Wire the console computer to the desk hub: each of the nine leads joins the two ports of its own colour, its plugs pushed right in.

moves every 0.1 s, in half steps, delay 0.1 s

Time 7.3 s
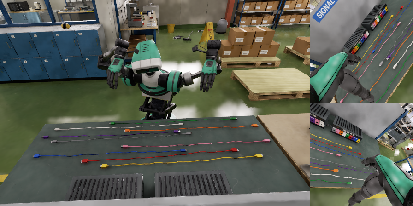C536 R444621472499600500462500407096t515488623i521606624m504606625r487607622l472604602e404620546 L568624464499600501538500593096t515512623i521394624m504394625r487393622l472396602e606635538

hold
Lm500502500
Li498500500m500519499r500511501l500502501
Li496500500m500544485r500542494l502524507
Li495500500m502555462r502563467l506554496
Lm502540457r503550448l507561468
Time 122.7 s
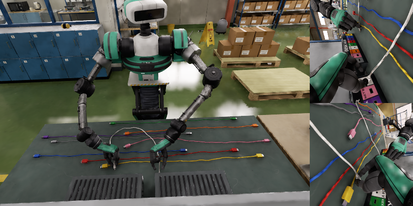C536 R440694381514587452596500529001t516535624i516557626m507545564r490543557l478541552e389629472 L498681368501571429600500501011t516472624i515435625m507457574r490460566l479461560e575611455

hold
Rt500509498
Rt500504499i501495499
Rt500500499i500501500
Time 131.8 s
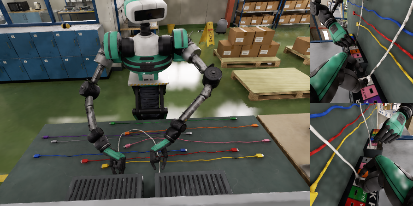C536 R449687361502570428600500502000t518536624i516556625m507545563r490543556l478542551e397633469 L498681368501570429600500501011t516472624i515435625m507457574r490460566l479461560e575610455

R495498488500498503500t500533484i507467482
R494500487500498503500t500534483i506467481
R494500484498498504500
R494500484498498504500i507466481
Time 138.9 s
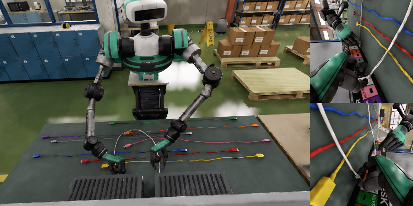C536 R450693362518570430597499523000t512539624i522558627m506544568r491540561l479539555e405633465 L498681368501570429600500501011t516472624i515435625m507457574r490460566l479461560e575610455

hold
Rt508516495m500500497r500501497l500501498
Ri503480492m500500497l500501498
R498506501
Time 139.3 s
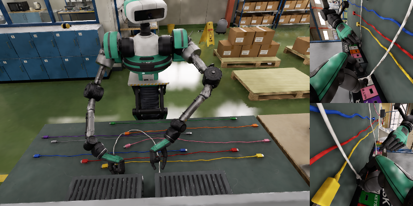C536 R449695363517570431597499524000t514537624i516558626m507544566r491541558l479540553e404633465 L498681368501571429600500500011t516472624i515435625m507457574r490460566l479461560e575611455

R498504504i503481493m500501498r499501499l500501499
R498500510
R492498522501498502500e472500516
R486498533501496502500i503482493r500501499
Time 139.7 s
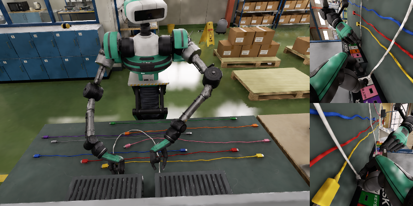C536 R448695364517571431597500524000t516537625i516558626m507545563r490541557l478541552e401633467 L498682368501571429600500501011t516472624i515435625m507457574r490460566l479461560e575611455

R479494541501494502500t503517494l500500499
R478490545500492500500i503483494r500501499
R473488546500490500500r500501499
R472490544500490500500t502516494i503484494
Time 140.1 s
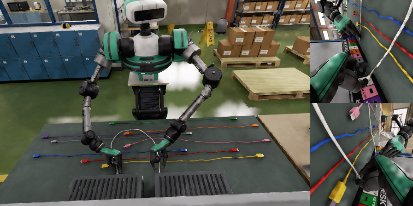C536 R444693373520571432596500528000t516537625i516558626m507545563r490542556l478542551e395634472 L498681368501571429600500501011t516472624i515435625m507457574r490460566l479461560e575611455

R472494542500492500500i503484494
R478498536
R486500527t501511496i501489496m500500499
R493502516t501510497i501491497
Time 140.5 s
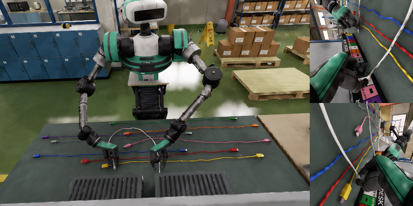C536 R439692381523571433595501533000t516537625i516558626m507545563r490543556l478541551e387633479 L498681368501571429600500500011t516472624i515435625m507457574r490460566l479461560e575611455

R496502508m500500501r500500501l501500501
hold
hold
R502500499t500506498i501493498
R502502499500498500500t500501500i500498500m500500499
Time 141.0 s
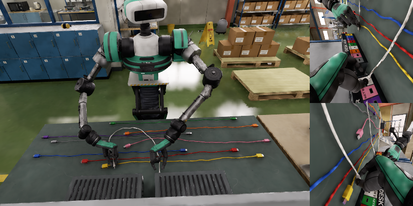C536 R439693383523571433595500533000t516537625i516558626m507545564r490543557l479542551e386633481 L498681368501571429600500501011t516472624i515435625m507457574r490460566l479461560e575611455

Rt500499500i500501500r500500499
Rt500499500i500501500
Rt500498500i500502500
Rt500498500i499503500
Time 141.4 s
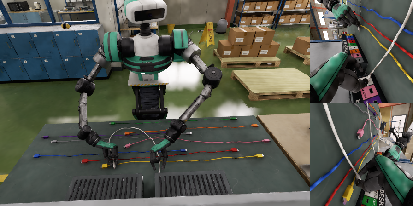C536 R439693382523571434594500533003t516535625i516560627m507545563r490543556l479542551e386633481 L498682368501571429600500501011t516472624i515435625m507457574r490460566l479461560e575611455

R502502499t500496499i499505499m500500502r500499502l500499501
R503506497i500503499m500497504r500499504
R503508497t499498500i500501499m500500505l500498505
R500506497t499500500m500500503r500499506l500500504
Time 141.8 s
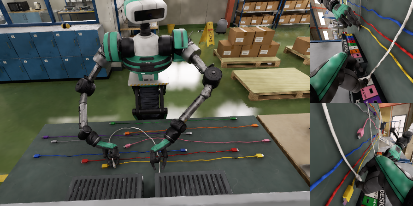C536 R439694382523571434594500534007t516531624i515564626m507544565r490542558l478541552e387634481 L498681368501571429600500501011t516472624i515435625m507457574r490460566l479461560e575611455

Ri500499500m500500502l500499503
R500500500m499501504r500499505l500500502
Rr500500502
Rm500501504r500500502l500500502
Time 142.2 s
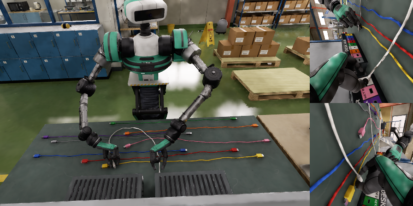C536 R439695382523571434594500533008t515531624i515563626m506544570r490540565l478540557e387634480 L498681368501571429600500501011t516472624i515435625m507457574r490460566l479461560e575611455

Rt500502500i500496500m500499504l501499503
R498500501t500505500i501494500
R497502503i501493500
Rt500504500i501493499
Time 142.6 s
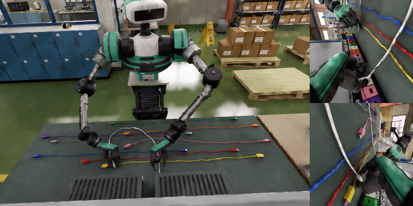C536 R439695382523571434594500533004t515533624i516561626m506544574r490540566l479539560e387634480 L498682368501571429600500501011t516472624i515435625m507457574r490460566l479461560e575611455

Rt500503499
Rt501511496i502486495m500500498r500500498l500501498
Rt502519493i504479492m500500497r500500497l501500497
R500500500t502521492i504477490m500500497l501500497
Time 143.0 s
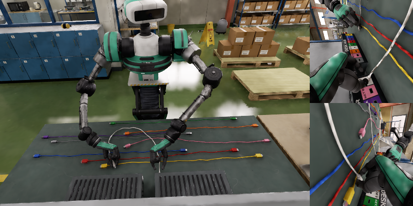C536 R439695382523571434594500533000t515536624i516558626m506543574r490541565l479539559e387634481 L498681368501571429600500501011t516472624i515435625m507457574r490460566l479461560e575611455

Rm500500497r500500497l501500497
Rm500500497r500500497
Rm500500497l500500498
Rm500500497r499500497l500500498
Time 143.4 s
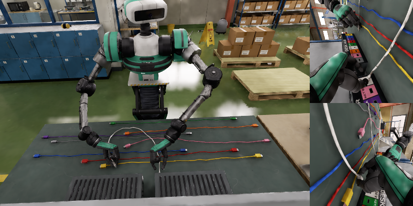C536 R439694382523571433594500533000t513537623i519557626m506544570r491540562l480539556e387634480 L498681368501571429600500501011t516472624i515435625m507457574r490460566l479461560e575611455

hold
Rm500500497r500500497l500501498
Rt504518494i500479491
R498502501500498500500t504512496i500484493m500500501r500500501l500500501
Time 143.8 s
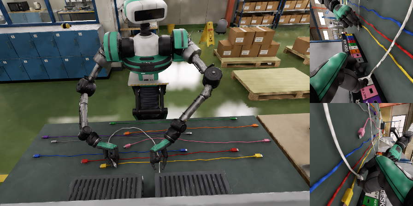C536 R439694382523571433594500533000t513537623i519557626m506544567r490540559l479539553e387634481 L498681368501571429600500501011t516472624i515435625m507457574r490460566l479461560e575611455

R497504503500496500500t503501499i497495497m500500506r500500504l500500503
R497502500500494500500t502490502i495511502m500499507r500500507l500499503
R500498500500492500500t503491502i497513502m500500506
R501498502500490500500i497510502l500500502
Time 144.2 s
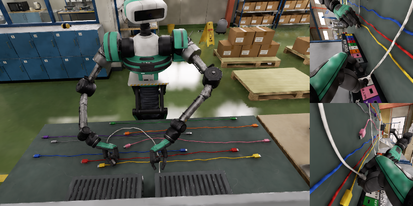C536 R439695382525571434593500536000t513539623i518552624m506543571r490540562l479539555e388634480 L498682368501571429600500500011t516472624i515435625m507457574r490460566l479461560e575611455

R501498502500490500500i498504501r500500502l500500502
hold
Rl500500502
hold
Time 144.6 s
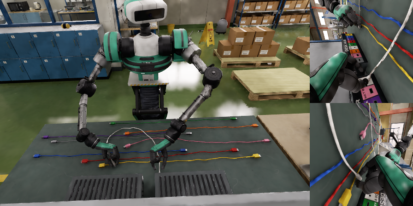C536 R439694382529571436591500541005t515533624i515562626m506543574r490540566l478539558e389634478 L498681368501571429600500501011t516472624i515435625m507457574r490460566l479461560e575611455

hold
Rl501500501
hold
R498500501500498500500t500503501i501494500
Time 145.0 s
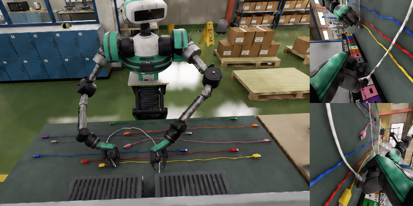C536 R439694382529571436591500541005t515533624i515562626m506543574r490540566l479539559e389634478 L498681368501571429600500501011t516472624i515435625m507457574r490460566l479461560e575611455

R498498501500492500500t500504501
R498496501500488500500t500505500i501493500
R497498503500486500500i500496498
R498498501500488500500t500508497i501491496m500500499r500501498l500500499
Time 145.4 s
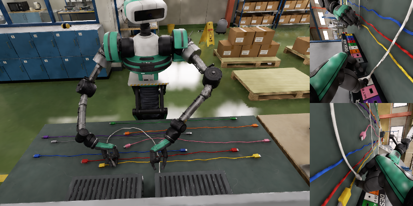C536 R439694383532571437589500546002t515534625i516559627m506543574r490540566l479539560e389633477 L498681368501571429600500501011t516472624i515435625m507457574r490460566l479461560e575611455

Rt501513495i502487494m500500497r500500497l500500497
Rt501514495i502486495
Rm500500497r500500497l501500497
Rm500500497r500500497
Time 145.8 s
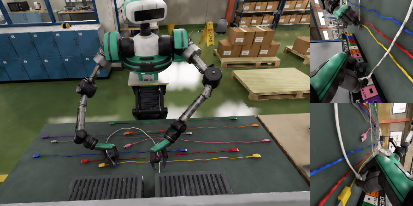C536 R439694383535571439586500550000t515535624i516557625m506544572r491540564l479539557e390633475 L498682368501571429600500501011t516472624i515435625m507457574r490460566l479461560e575611455

Rm500500497l501501498
Rm500500497r499500497l500500498
hold
Rm500500497r500500497l500500498
R500498500500502500500
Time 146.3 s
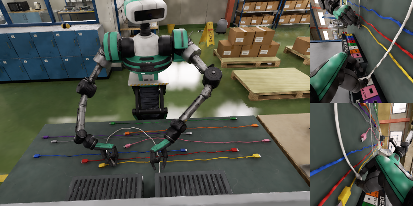C536 R439694383535571439586500550000t515535624i516557626m506544567r490540559l479539553e390633475 L498682368501571429600500501011t516472624i515435625m507457574r490460566l479461560e575611455

R502496499500506500500m500500497r500501498l500501498
R503494495500512500500
R504496492500520500500e488498510
R501498492500520500500m500501498r500501499l500501499
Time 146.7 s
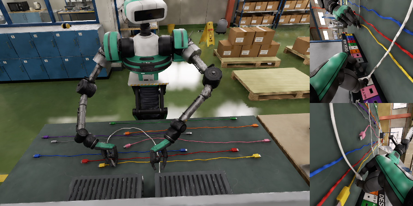C536 R439693382530571436591500542000t515535624i516557626m506544564r490541557l479540552e389633477 L498682368501571429600500501011t516472624i515435625m507457574r490460566l479461560e575611455

R500500494500516500500
R500502497500510500500
Rr499501499l500501500
hold
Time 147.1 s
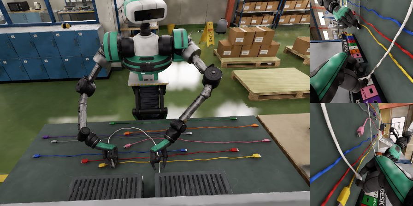C536 R439694380524571434594500535001t515535624i516557626m506545563r490541557l478541551e388633479 L498682368501571429600500501011t516472624i515435625m507457574r490460566l479461560e575610455

hold
R501502502t500508498i501492498
Rt500501500i500499500
R502502499t500499500i500501500
Rt500499500
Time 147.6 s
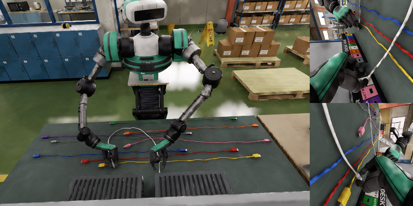C536 R439694380524571434594500535003t515534625i516559626m506545563r490542556l478542551e388633479 L498682368501571429600500501011t516472624i515435625m507457574r490460566l479461560e575610455

Rt500498499i500502499
R498500501t500498500
R498500504500498500500t500498500i499502500
R495500507500496500500t500499500i499502500m500500502r500500502l500499502
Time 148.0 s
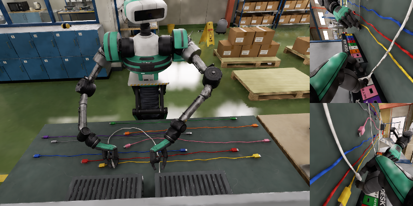C536 R439694381525571434593500536006t515532624i516560625m506545563r490542556l478542551e388633479 L498682368501571429600500501011t516472624i515435625m507457574r490460566l479461560e575610455

R495502509500496500500m500497504r501497503l500499503
R495502509500496500500i500501500m500500505r500499506l501498505
Rm500500504r500499504l501499503
Rm500502505r500500503
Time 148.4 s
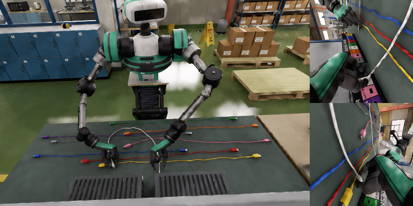C536 R438695382527571435592500538006t515531624i515562625m507544567r490540561l478540555e387633479 L498682368501571429600500501011t516472624i515435625m507457574r490460566l479461560e575610455

Rm500500506r500500502l500500502
Rr500500502
Rm500499503r500500502
R498500501500498500500t500504500i500496500r500500503l501499503
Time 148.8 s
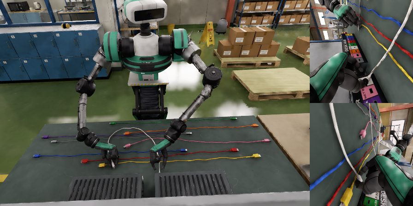C536 R438695382527571435592500538007t515532624i515562626m507544573r490540564l478540557e387633479 L498682368501571429600500501011t516472624i515435625m507457574r490460566l479461560e575610455

R497498503500496500500i500495500
R497498503500494500500t500505500i501494500
Rt500501500i500497500
Rt500507498i501491497m500500499r500500499l500500499
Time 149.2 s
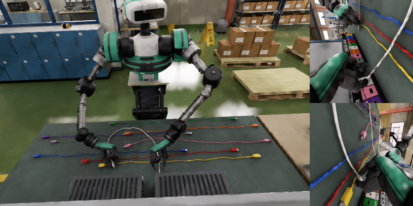C536 R437694383529571436591500541002t515534625i516559626m507543574r490540566l479539560e387633479 L498682368501571429600500501011t516472624i515435625m507457574r490460566l479461560e575610455

Rt501514495i502485494m500500497r500500497l500500497
Rt502518494i504482493
Ri503483493m500500497r500500497l501500497
Rm500500497r500500497
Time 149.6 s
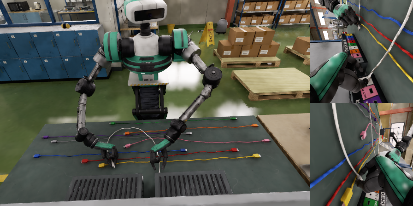C536 R437694383529571436591500541000t515536624i518557626m507543571r490540564l479539557e388633479 L498682368501571429600500501011t516472624i515435625m507457574r490460566l479461560e575610455

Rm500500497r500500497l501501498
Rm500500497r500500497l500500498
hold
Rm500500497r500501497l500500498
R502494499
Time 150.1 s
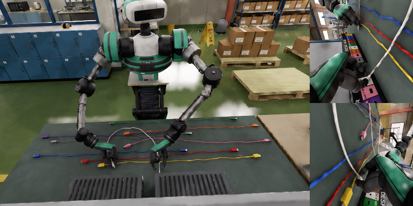C536 R437694383529571436591500541000t515535624i516557625m507544567r490540560l479539554e388633479 L498682368501571429600500501011t516472624i515435625m507457574r490460566l479461560e575610455

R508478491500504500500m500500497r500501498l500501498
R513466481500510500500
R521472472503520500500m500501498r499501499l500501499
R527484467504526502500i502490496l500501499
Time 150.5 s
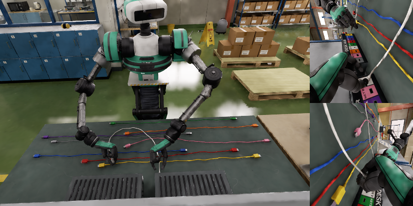C536 R439690380525571435593500536000t515541623i517551623m507544564r490541557l479540552e387632478 L498681368501571429600500501011t516472624i515435625m507457574r490460566l479461560e575610455

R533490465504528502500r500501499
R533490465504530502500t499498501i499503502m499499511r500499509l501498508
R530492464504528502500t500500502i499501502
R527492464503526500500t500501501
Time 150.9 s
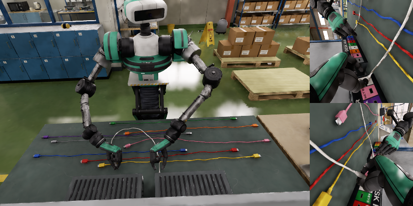C536 R445688372510574433599500515000t515540624i517553625m506543569r490540561l479539556e390632475 L498682368501571429600500501011t516472624i515435625m507457574r490460566l479461560e575611455

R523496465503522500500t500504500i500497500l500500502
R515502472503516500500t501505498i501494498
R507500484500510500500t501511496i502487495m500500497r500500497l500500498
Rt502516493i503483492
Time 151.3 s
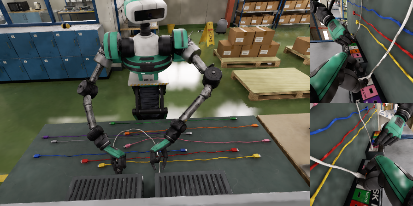C536 R449688365501575434600500501000t515540625i516552626m506544574r490540566l479539560e394632470 L498682368501571429600500501011t516472624i515435625m507457574r490460566l479461560e575611455

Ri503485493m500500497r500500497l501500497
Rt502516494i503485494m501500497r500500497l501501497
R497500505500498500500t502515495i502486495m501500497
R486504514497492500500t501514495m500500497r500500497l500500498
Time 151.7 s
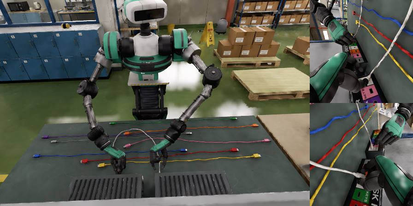C536 R449687365500575434600500501000t515541624i520551626m507544569r490540561l479540555e394632470 L498682368501571429600500501011t516472624i515435625m507457574r490460566l479461560e575610455

R477508525494488500500t501513495i499487494m500500497r500501497l500500498e475500521
R472510529493486498500m500500497l500500498
R470508530493486498500m500500497r500501497l500501498
R469510531494486500500i502488495m500500497l500501498
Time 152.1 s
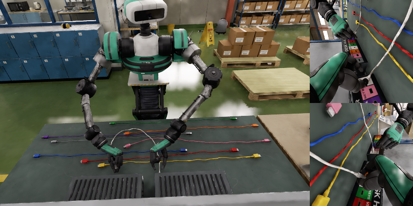C536 R444689370506572431600500509000t514541624i517551625m507544566r490541558l479540553e390632474 L498682368501571429600500501011t516472624i515435625m507457574r490460566l479461560e575611455

R469512531494484500500m500501498r500501498
R469512531497484500500l500501499
R469514529500486500500m500501499r500501499
R475518523500488500500t502513496
